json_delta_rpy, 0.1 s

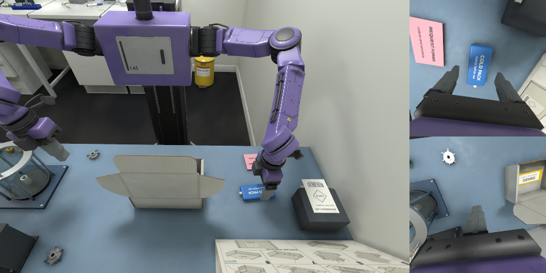R 522 -191 191, 0 22 -97, 1 97 22, 0. L 541 414 62, 0 0 -100, 100 7 0, 82. Base. Camera 876 211 655, -68 2 -73, 1 100 2

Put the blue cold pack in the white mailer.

{"left": {"position": {"x": 0.0, "y": -1.1, "z": -17.6}, "rotation": {"roll": 0.0, "pitch": 0.0, "yaw": 1.0}}}
